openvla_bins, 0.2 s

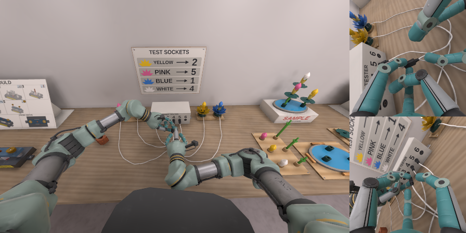R 5 88 622, -3 -55 84, 1 84 55, 40, tips 0 -28 146, 24 14 147, -24 14 146. L -22 70 675, 75 46 48, 6 68 -73, 19, tips 0 -28 102, 12 -3 148, -12 -2 148. Base. Head 5 42. Camera 1438, 0 -74 -67

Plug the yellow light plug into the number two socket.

121 130 133 128 129 128 72 128 128 128 128 128 128 128 128 128 127 128 128 128 128 127 8 128 128 128 128 128 128 128 128 128 128 128 128 128 128
